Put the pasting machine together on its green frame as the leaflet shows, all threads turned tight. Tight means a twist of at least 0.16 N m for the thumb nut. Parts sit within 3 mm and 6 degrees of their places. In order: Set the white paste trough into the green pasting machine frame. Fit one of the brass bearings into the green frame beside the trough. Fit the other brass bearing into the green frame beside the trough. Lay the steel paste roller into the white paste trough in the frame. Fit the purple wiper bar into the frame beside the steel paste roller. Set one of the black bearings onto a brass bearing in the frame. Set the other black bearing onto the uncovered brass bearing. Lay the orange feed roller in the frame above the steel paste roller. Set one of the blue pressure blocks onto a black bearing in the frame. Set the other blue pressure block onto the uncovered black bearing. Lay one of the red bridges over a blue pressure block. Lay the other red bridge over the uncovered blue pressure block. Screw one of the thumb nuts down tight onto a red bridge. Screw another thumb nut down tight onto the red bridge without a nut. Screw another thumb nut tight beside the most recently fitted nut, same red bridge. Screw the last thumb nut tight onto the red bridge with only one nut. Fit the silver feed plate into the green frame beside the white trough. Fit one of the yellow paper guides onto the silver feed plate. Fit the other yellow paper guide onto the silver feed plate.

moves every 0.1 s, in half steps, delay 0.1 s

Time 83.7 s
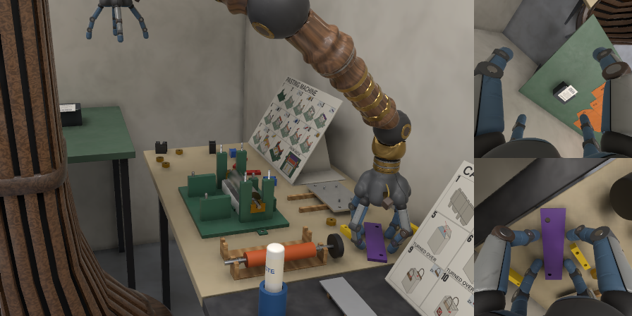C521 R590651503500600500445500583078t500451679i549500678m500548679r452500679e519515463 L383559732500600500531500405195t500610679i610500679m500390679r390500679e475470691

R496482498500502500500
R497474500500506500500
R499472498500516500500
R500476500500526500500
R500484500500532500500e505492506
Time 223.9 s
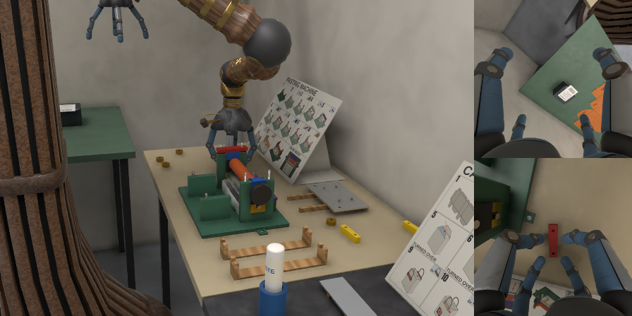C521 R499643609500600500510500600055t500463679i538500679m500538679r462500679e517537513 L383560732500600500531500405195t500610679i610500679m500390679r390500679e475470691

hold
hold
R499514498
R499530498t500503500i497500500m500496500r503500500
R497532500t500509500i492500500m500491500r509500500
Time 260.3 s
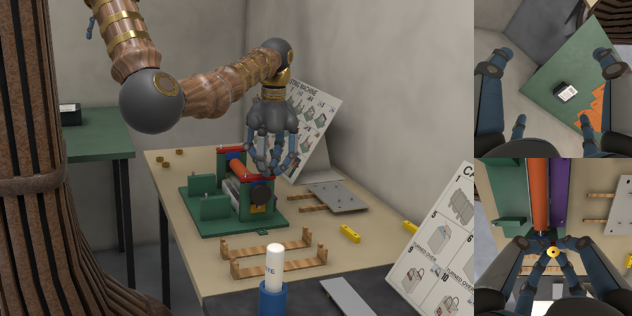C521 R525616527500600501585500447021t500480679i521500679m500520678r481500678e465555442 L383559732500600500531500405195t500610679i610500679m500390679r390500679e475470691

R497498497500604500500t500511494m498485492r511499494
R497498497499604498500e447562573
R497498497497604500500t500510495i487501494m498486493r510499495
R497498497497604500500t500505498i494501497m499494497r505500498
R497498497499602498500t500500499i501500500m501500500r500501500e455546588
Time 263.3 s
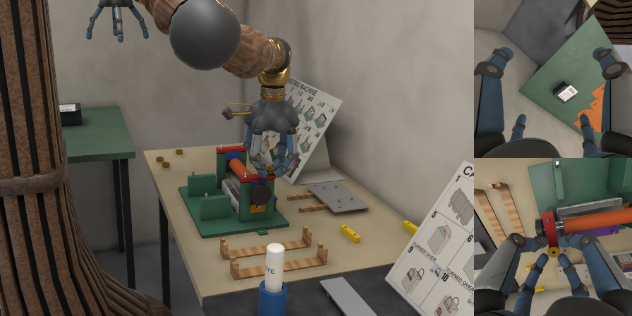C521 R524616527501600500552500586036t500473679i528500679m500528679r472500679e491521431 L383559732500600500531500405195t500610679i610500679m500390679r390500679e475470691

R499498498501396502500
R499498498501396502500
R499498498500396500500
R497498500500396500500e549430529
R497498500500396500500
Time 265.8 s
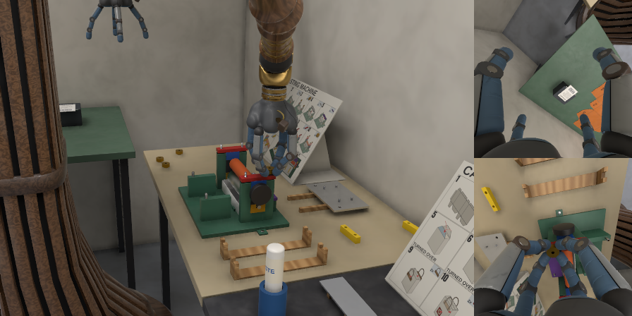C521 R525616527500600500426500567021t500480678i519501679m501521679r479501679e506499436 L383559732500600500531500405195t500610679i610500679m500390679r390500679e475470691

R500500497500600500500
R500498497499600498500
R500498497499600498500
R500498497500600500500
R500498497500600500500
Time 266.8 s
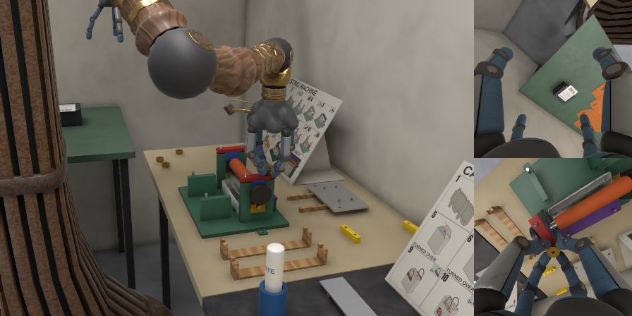C521 R525616528500600500589500546021t500481678i520501680m501521679r480501679e480537433 L383559732500600500531500405195t500610679i610500679m500390679r390500679e475470691

R500498497500588500500
R499498496500596500500
R499498496499598498500e448564538
R499498496499600498500
R499498496499600498500i484503491m496486492
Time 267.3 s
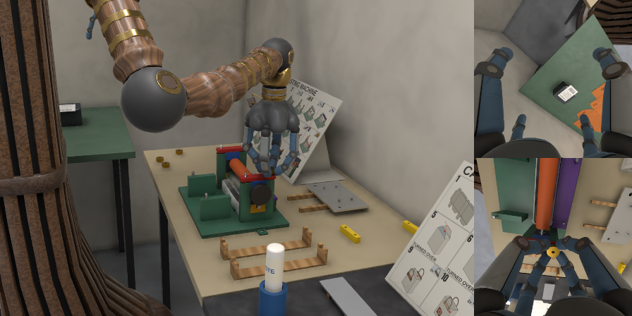C521 R525616528499600501592501460021t500480679i520501679m501520679r480501679e466554441 L383559732500600500531500405195t500610679i610500679m500390679r390500679e475470691

R499498496499600498500e449564561
R499498496497600500500
R499498496497600500500
R499498496499600498500e451552578
R497498497499600498500t501509496i487503494m498490495r514499493
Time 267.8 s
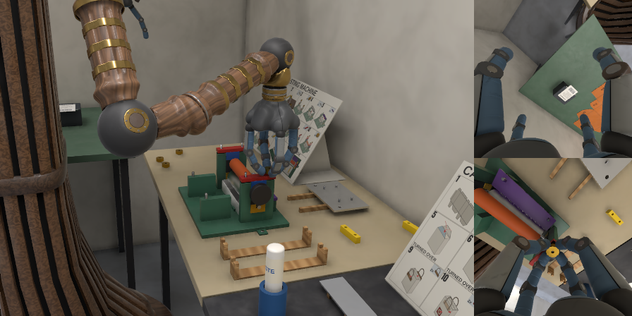C521 R525616528499600501528501404021t500479679i520501679m500520678r480500679e450572459 L383559732500600500531500405195t500610679i610500679m500390679r390500679e475470691

R497498497497596500500t500503498i495501498m500496498r506500497
R497498497497590500500t500499500i501500500m500501500r500501500e475526562
R497500497499562498500i501500500m500501500r499500500e493508522
R497500497499524498500t500499500i502500500m500502500r499500500
Rt500498499i502500499m500502499r498499499
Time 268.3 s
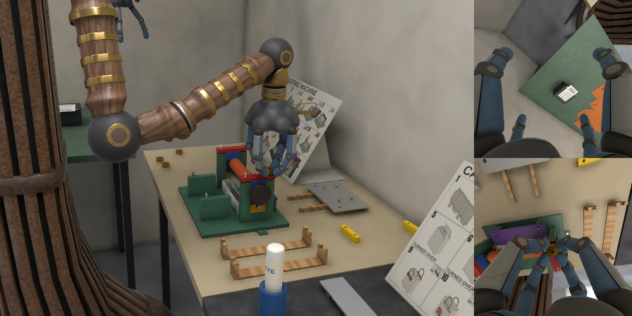C521 R525616527500600501439501421024t500477679i521500680m500521679r478500680e441581476 L383560732500600500531500405195t500610679i610500679m500390679r390500679e475470691

Rt500496499i506500499m500505500r494499499
Rt500495499m500505500r494500499
R499498498500500500500m500504501r496500500
R499498498500488500500t500499500
R499500498500446500500
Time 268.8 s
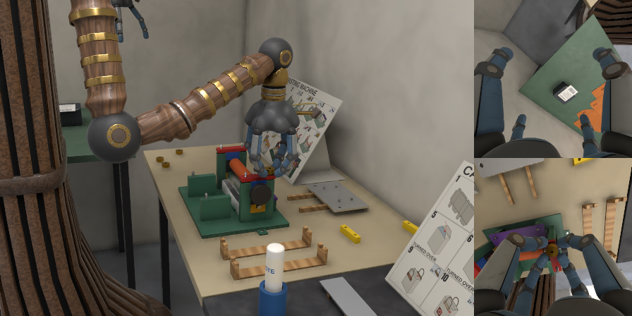C521 R525616527500600500438500422034t500472678i527500679m500526678r472500679e441581476 L383559732500600500531500405195t500610679i610500679m500390679r390500679e475470691

R499500498500410500500e548460418
R499500496500398500500
R499500496503396500500r501500500
R499498498503394500500e560438420
R499498498501394502500
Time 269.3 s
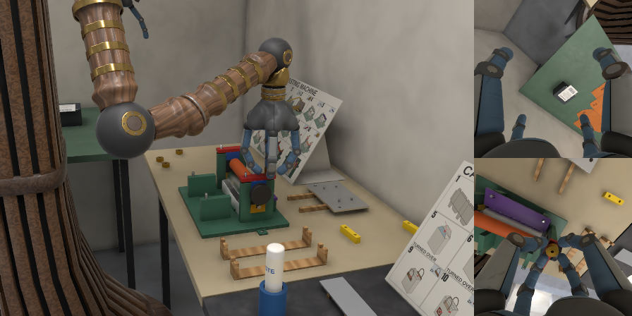C521 R525616527500600499510499401035t500472678i528500679m500527679r472499679e452570457 L383559732500600500531500405195t500610679i610500679m500390679r390500679e475470691

R499498498501396502500
R499498498503396500500e562428443
R499498498503396500500
R497498497501396502500
R497498497501396502500
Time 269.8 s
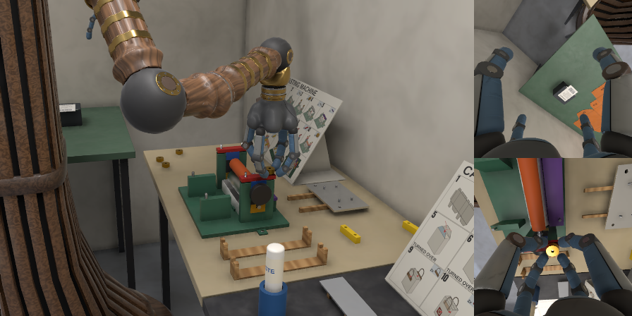C521 R525616527501600500590499457035t500472678i528500679m500527679r473500679e469551439 L383559732500600500531500405195t500610679i610500679m500390679r390500679e475470691

R499498498501396502500e561422473
R499498498501398502500
R499498498500398500500
R497498500500396500500e557424489
R497498500501396502500
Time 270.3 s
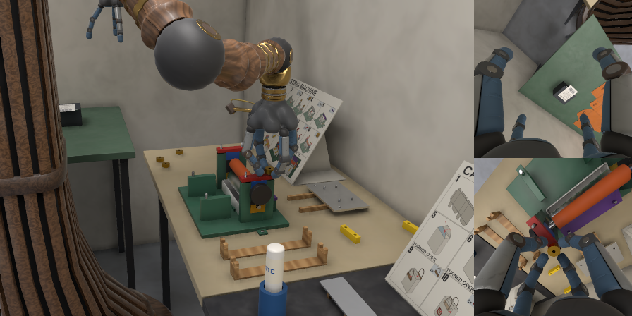C521 R525616527500600500590500544035t500472678i528500679m500527679r473500679e485530432 L383559732500600500531500405195t500610679i610500679m500390679r390500679e475470691

R499498498501396502500
R499498498500396500500
R499498498500398500500e552428513
R499498498501398502500
R499498498501396502500
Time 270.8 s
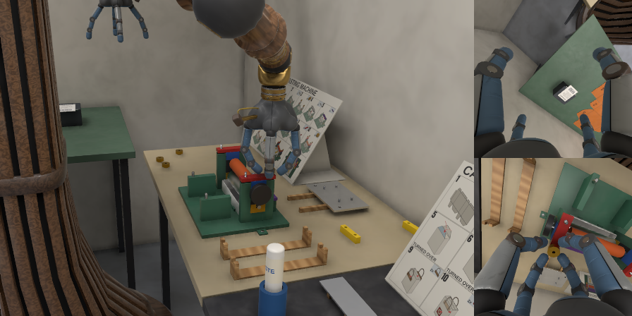C521 R525616527500600500500500600035t500472678i528500679m500527679r473500679e500509433 L383559732500600500531500405195t500610679i610500679m500390679r390500679e475470691

R497498500500396500500
R497498500500396500500e544434528
R499498498500396500500
R500498500500398500500m500501500
R497498500500398500500t500503500i496500500m500496500r504500500
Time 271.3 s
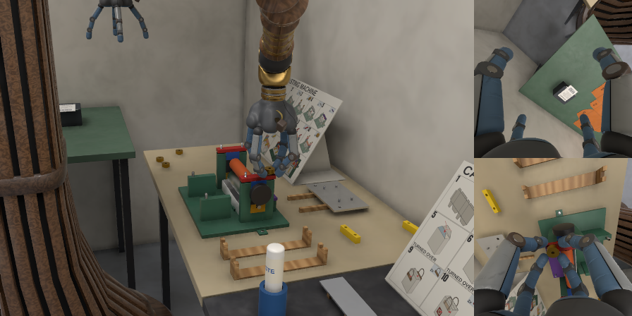C521 R525616527500600500415500553035t500472678i528500679m500527679r473500679e511491439 L383559732500600500531500405195t500610679i610500679m500390679r390500679e475470691

R497498500500396500500t500504500i495500500m500495500r505500500e538438546
R499498498500396500500t500504501i495500500m500495500r506500500
R499498498500396500500t500504501i495500500m500494500r506500500
R499498498500410500500t500505500i495500500m500494500r501500499
R499498498500450500500t500506500i495500500m500499500e510484518
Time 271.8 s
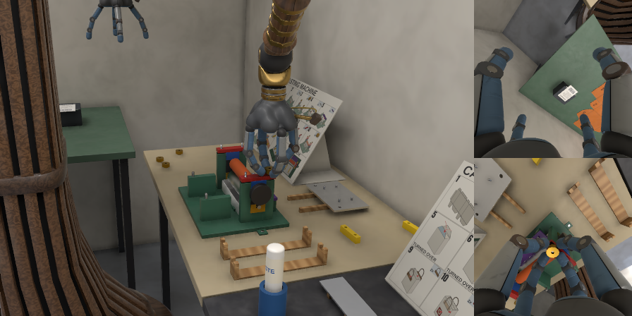C521 R525616527500600500406500466027t500476679i523500679m500523679r477499680e521474451 L383559732500600500531500405195t500610679i610500679m500390679r390500679e475470691

R499498498500498500500t500502499i498500499m501496498r504501498e491522484
R497500500500544500500t500505497i493499496m501490495r511501496e477554462
R497500497500576500500t500508494i487499492m500483491r516500493
R499498498500592500500t500510494i484501491m499482490r516499492
R499498498500600500500
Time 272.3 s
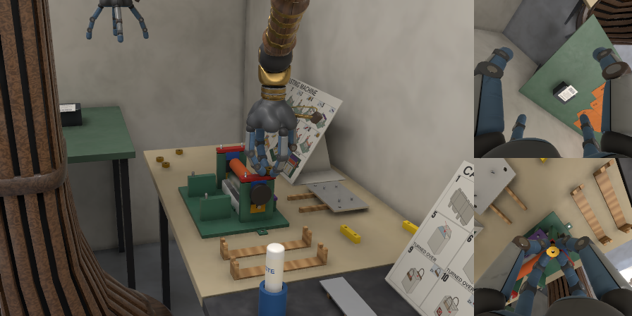C521 R525616527500600500406500465022t500479679i521499679m501520680r480500679e518480446 L383559732500600500531500405195t500610679i610500679m500390679r390500679e475470691

R499498498500604500500i485502492
R499498498499604498500
R499498498499604498500m498484491
R499498498499604498500
R499498498500604500500e463562482
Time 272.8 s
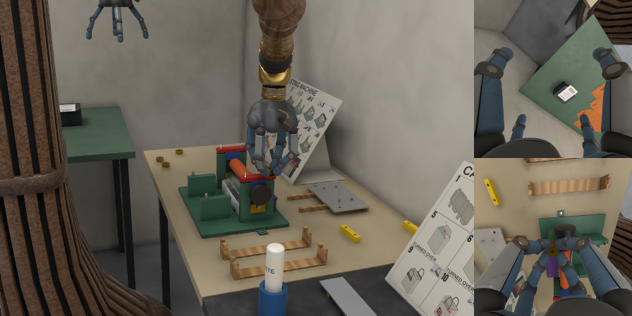C521 R525616528499600500420500560021t500480678i520499679m501520679r480500679e507498437 L383559732500600500531500405195t500610679i610500679m500390679r390500679e475470691

R499498498502604499500
R499498498499604498500
R499498498499604498500
R499498498499602498500i484502491r515498493
R499498498500602500500e456566501
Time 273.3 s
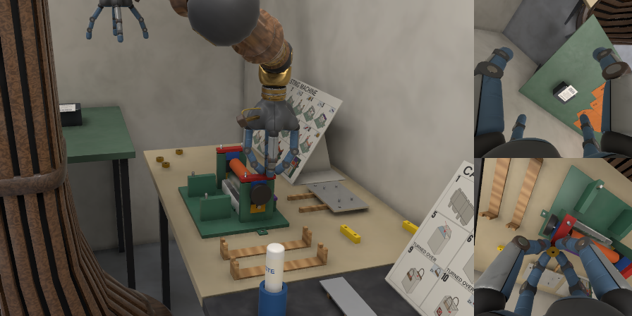C521 R525616528500600500508500600021t500480678i520500679m500520679r480500679e495517432 L383559732500600500531500405195t500610679i610500679m500390679r390500679e475470691

R499498498500604500500
R499498498500604500500
R497498497499596498500e459562514
R497498497499586498500e474540512
R499498498500584500500
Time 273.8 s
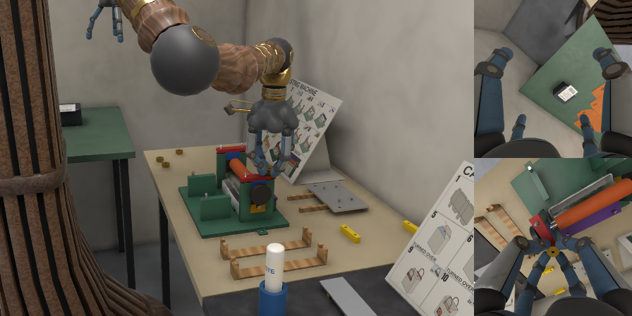C521 R525616528500600500587500549021t500480678i520500679m500520679r480499679e481536433 L383559732500600500531500405195t500610679i610500679m500390679r390500679e475470691

R499498498500592500500
R497498497500600500500e451568532
R497498497499602498500
R499498498499602498500
R499498498500604500500
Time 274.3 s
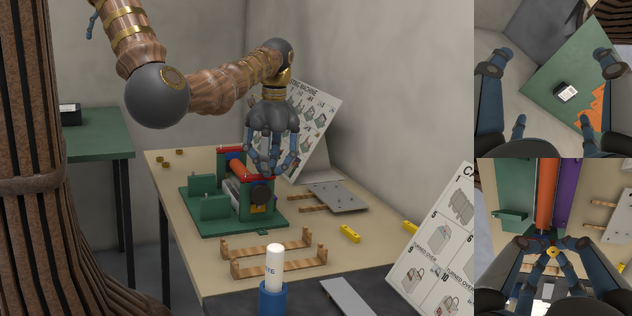C521 R525616528500600500592500460021t500479679i520500679m500520679r480499679e468552440 L383559732500600500531500405195t500610679i610500679m500390679r390500679e475470691

R497498497500604500500e447566560
R497498497499604498500
R499498498499604498500i484503491r514500493
R499498498499602498500e452554582
R499498498497600500500t500507497i490502495m499490495r509500496
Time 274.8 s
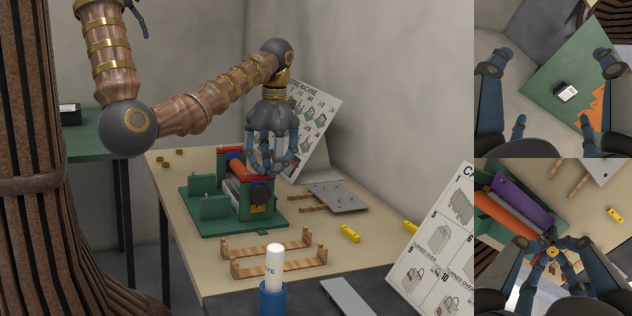C521 R525616528499600501515501401021t500479679i520500679m500520679r480499679e451571458 L383559732500600500531500405195t500610679i610500679m500390679r390500679e475470691

R499498498497596500500t500502499i498500499m500497499r502500499e461540585
R497498497499588498500t500499500i501500500m500501500r500499500e475524557
R497498497499554498500t500498500i502500500r499500500e493508522
R499498498499518498500t500498499m500502499r499500499
R499500498t500498499i502500499m500503499r498500499
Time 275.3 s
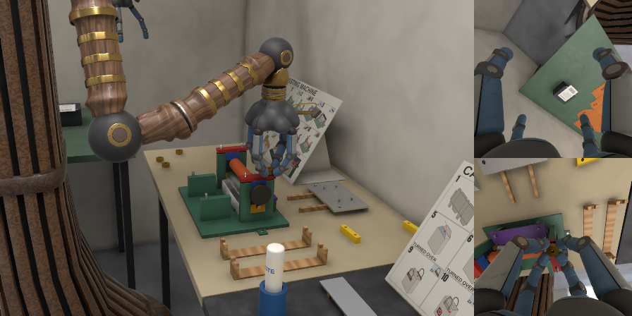C521 R525616527500600500438500421025t500477679i522499679m500521679r478499680e441580475 L383560732500600500531500405195t500610679i610500679m500390679r390500679e475470691

Rt500495500i505500500m500507500r493500499
Rt500496500m500506500
R497498500500494500500m500504500r496500500
R499498498500460500500m500501500
R499500498500420500500r501501500e543466428
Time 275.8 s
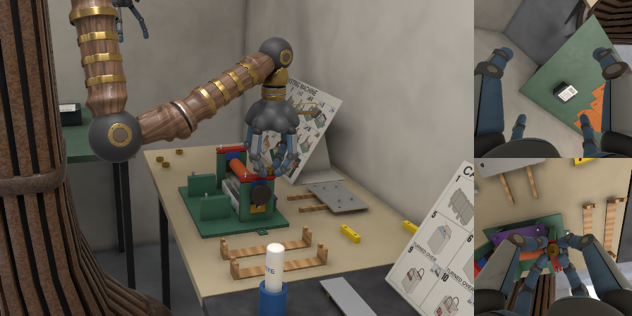C521 R525616528500600500438500422036t500472679i526500679m500527679r472499679e442580475 L383560732500600500531500405195t500610679i610500679m500390679r390500679e475470691

R499500496500402500500
R499500496501398502500e558446417
R499498498501398502500
R499498498503398500500e560438429
R497498500503398500500
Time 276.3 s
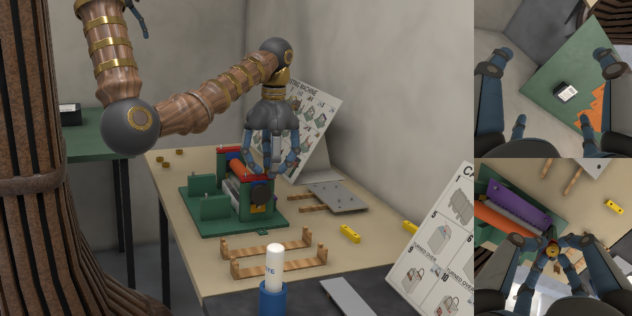C521 R525616527500600499513499401036t500472678i527500679m500528679r472500679e455567454 L383559732500600500531500405195t500610679i610500679m500390679r390500679e475470691

R497498497501400502500
R497498497501400502500e561428451
R500500497501398502500
R500500497501398502500
R499498498501400502500
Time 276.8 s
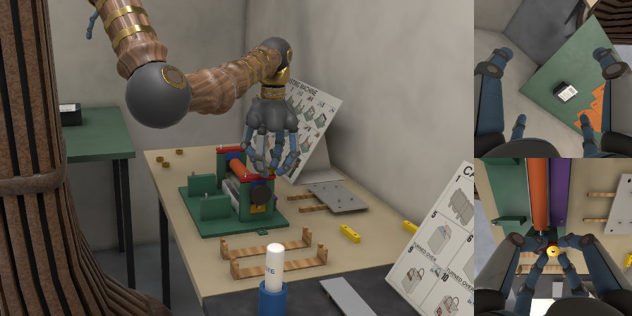C521 R525616527500600499594499465036t500472678i527500679m500528679r472500679e472548438 L383559732500600500531500405195t500610679i610500679m500390679r390500679e475470691

R499496498501400502500e560424477
R497498500501400502500
R497498500501400502500
R499498498501400502500
R499498498501398502500e555426499
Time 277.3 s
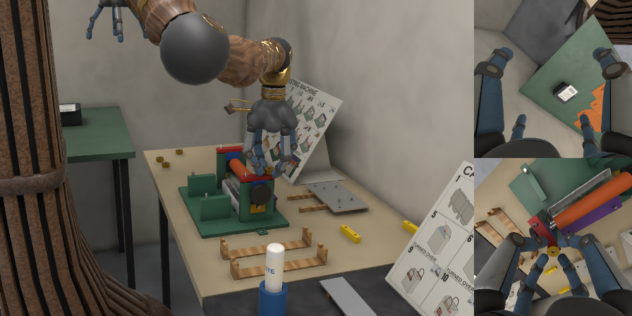C521 R525616527500600499581500558036t500472678i527500679m500528679r472500679e487528432 L383559732500600500531500405195t500610679i610500679m500390679r390500679e475470691

R499498498501398502500
R500498500501400502500
R499498498500400500500e547432514
R499498498500400500500
R497498500501400502500t500501500i498500500m500498500r502500500
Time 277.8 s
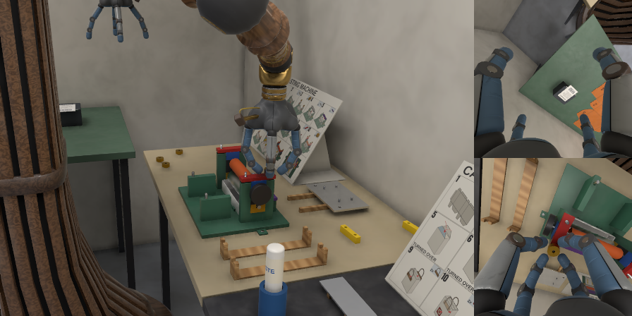C521 R525616527500600499496501600036t500472678i527500679m500528679r472500679e501508433 L383559732500600500531500405195t500610679i610500679m500390679r390500679e475470691

R497498500501398502500t500504500i495500500m500495500r505500500
R499498498500398500500e543434531
R499498498500400500500t500504501i495500500m500495500r505500500
R497498500500404500500t500504501i495500500m500495500r505500500
R497500500500438500500t500505500i494500500m500499500r505500500
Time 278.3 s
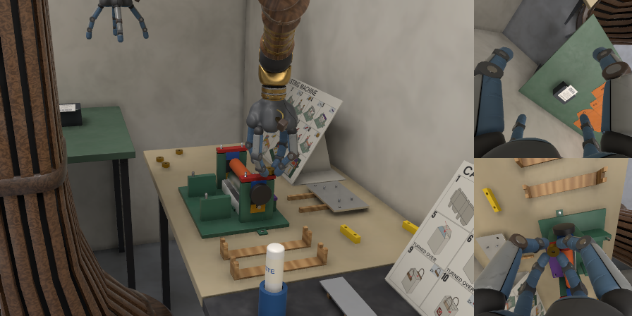C521 R525616527500600499415500552028t500476679i523500679m500523679r477500679e512490440 L383559732500600500531500405195t500610679i610500679m500390679r390500679e475470691

R497500497t500506499i499500499m500500499r501500499
Rt500504498i492500496m500493497r507500497
Rt500510494i482500490m500482491r518500490
Rt500516490i474500485m500473485r527500484
R497498500500500500500t500514492i479500488m500478488r523500487
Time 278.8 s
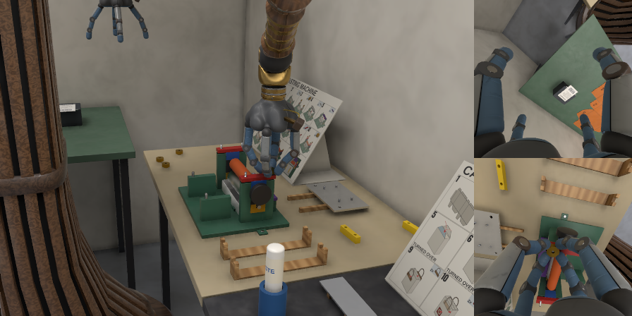C521 R525616527500600499404500527023t500480679i520500679m500522679r478500679e515486443 L383559732500600500531500405195t500610679i610500679m500390679r390500679e475470691

R499498498500504500500m501480488
R499498498500540500500m501480489r522501487
R499498498500582500500
R497498497502600499500t500514492i478500487m500478488r523501486e468558475
R497498497502604499500t500516491i476500485m500475485r526501484
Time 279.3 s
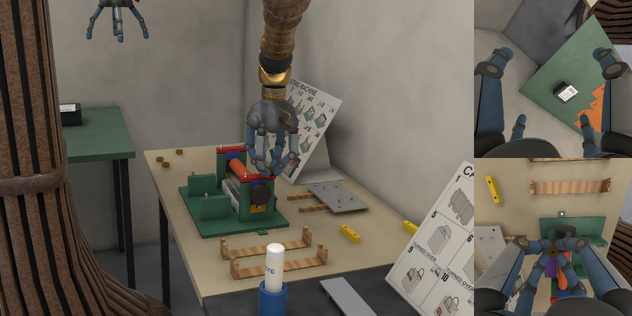C521 R525616527500600499417500556021t500480678i519500679m500520679r479500679e511491439 L383559732500600500531500405195t500610679i610500679m500390679r390500679e475470691

R499498498500604500500t500518489i473500483m500473483r529500482
R499498498500604500500i472500482m500471482r530500481
R499498498499604498500t500518489
R499498498499602498500
R499498498499602498500e459566496
